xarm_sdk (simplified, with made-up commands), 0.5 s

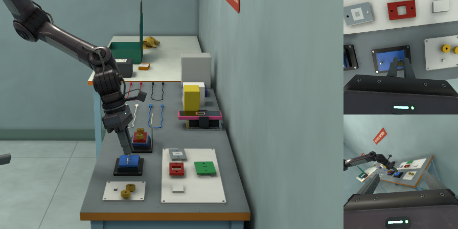R 306 -183 250, 51 86 -7, 76 -49 -44, 110. L 431 310 64, 28 1 -96, 6 -100 1, 15. Base. Camera 964 -1161 651, -25 92 -29, 96 26 0
right.set_servo_cartesian([306.1, -183.3, 249.5, -99.1, -63.8, -22.6])
right.set_gripper_position(850)
left.set_servo_cartesian([431.2, 310.0, 64.0, 179.6, -16.6, 3.8])
left.set_gripper_position(112)
base.move(0.0, 0.0, 0.0)

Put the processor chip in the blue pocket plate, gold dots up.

right.set_servo_cartesian([306.3, -183.1, 249.3, -99.0, -63.7, -22.7])
left.set_servo_cartesian([428.9, 337.6, 36.4, 180.0, -16.7, 15.7])
left.set_gripper_position(94)
base.move(-0.1, 0.1, 0.0)
